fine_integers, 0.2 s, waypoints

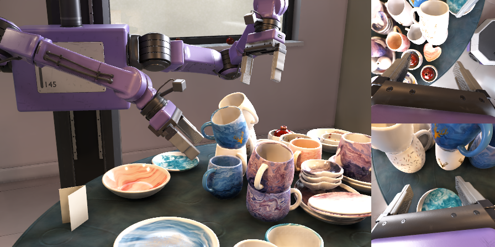R 406 336 57, 14 70 -70, 98 -21 -1, 94. L 289 521 197, 39 -20 -90, -80 -56 -22, 94. Camera 1350 237 414, -95 8 -30, 8 100 0
40591,33618,5711,-19523,-15792,-8147,9400,28893,52078,19660,-26768,14586,-6991,9400

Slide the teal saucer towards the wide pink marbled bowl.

40661,33732,5292,-19597,-15715,-8267,9400,28898,52054,19708,-26766,14587,-6985,9400
